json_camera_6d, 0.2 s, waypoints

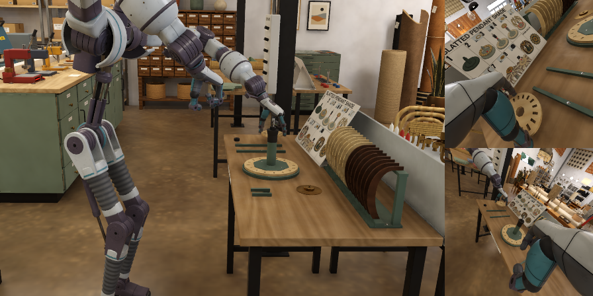R -55 -130 1519, -8 92 39, 76 -20 62, 23, tips 24 28 133, 25 88 135, 9 54 92. L 255 -84 2260, -2 96 29, -90 -14 42, 74, tips 21 6 153, 20 -120 154, 9 -56 78. Base. Camera 1437, 2 -96 -29
{"right": {"position": [-0.055, -0.130, 1.519], "rotation": [-0.645, -0.346, 0.681, 0.760, -0.202, 0.617], "gripper": 0.023, "thumb": [0.024, 0.028, 0.133], "index": [0.025, 0.088, 0.135], "middle": [0.009, 0.054, 0.092]}, "left": {"position": [0.255, -0.084, 2.260], "rotation": [-0.445, 0.248, -0.861, -0.895, -0.144, 0.421], "gripper": 0.074, "thumb": [0.021, 0.006, 0.153], "index": [0.020, -0.120, 0.154], "middle": [0.009, -0.056, 0.078]}, "base": [0.000, 0.000, 0.000]}

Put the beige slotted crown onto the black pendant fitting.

{"right": {"position": [-0.054, -0.129, 1.518], "rotation": [-0.645, -0.347, 0.681, 0.760, -0.202, 0.617], "gripper": 0.023, "thumb": [0.024, 0.028, 0.133], "index": [0.025, 0.089, 0.135], "middle": [0.008, 0.054, 0.092]}, "left": {"position": [0.249, -0.091, 2.206], "rotation": [-0.408, 0.253, -0.877, -0.913, -0.142, 0.384], "gripper": 0.059, "thumb": [0.022, -0.028, 0.155], "index": [0.023, -0.086, 0.155], "middle": [0.009, -0.056, 0.078]}, "base": [0.000, 0.000, 0.000]}
